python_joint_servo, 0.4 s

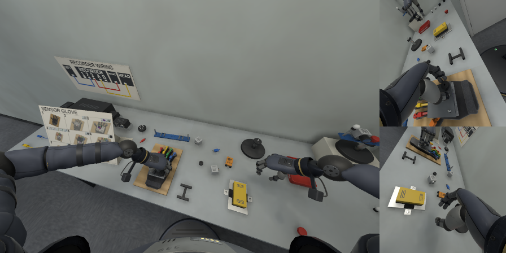R joints 60 97 -93 127 92 -28 -31, 340 -329 143, 0 0 -100, 64 77 0, 30, tips 15 24 125, 24 70 125, 7 70 125, -10 40 66, -21 39 60. L joints 66 56 -102 112 90 -36 -43, 381 141 68, 0 1 -100, -1 100 1, 31, tips 15 -24 125, 24 -70 125, 7 -70 126, -10 -40 66, -21 -39 60. Torso joints 799. Base. Head 0 48. Camera 129 0 689, 67 0 -74, 0 -100 0
right.servo_j([1.056, 1.699, -1.629, 2.220, 1.605, -0.488, -0.534])
right.gripper.move(0.030)
right.move_thumb(0.015, 0.024, 0.125)
right.move_index(0.024, 0.070, 0.125)
right.move_middle(0.007, 0.070, 0.125)
right.move_ring(-0.010, 0.040, 0.066)
right.move_little(-0.021, 0.039, 0.060)
left.servo_j([1.159, 0.975, -1.787, 1.960, 1.571, -0.628, -0.752])
left.gripper.move(0.031)
left.move_thumb(0.015, -0.024, 0.125)
left.move_index(0.024, -0.070, 0.125)
left.move_middle(0.007, -0.070, 0.126)
left.move_ring(-0.010, -0.040, 0.066)
left.move_little(-0.021, -0.039, 0.060)
torso.move(0.799)
base.move(0.000, 0.000, 0.000)
head.move(0.000, 0.836)

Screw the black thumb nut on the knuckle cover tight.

right.servo_j([1.053, 1.697, -1.632, 2.217, 1.602, -0.483, -0.534])
right.move_index(0.024, 0.069, 0.125)
right.move_ring(-0.010, 0.040, 0.065)
right.move_little(-0.022, 0.040, 0.059)
left.servo_j([0.743, 1.041, -1.415, 2.153, 0.722, -0.712, 0.298])
left.move_thumb(0.016, -0.024, 0.125)
left.move_little(-0.022, -0.039, 0.059)
torso.move(0.801)
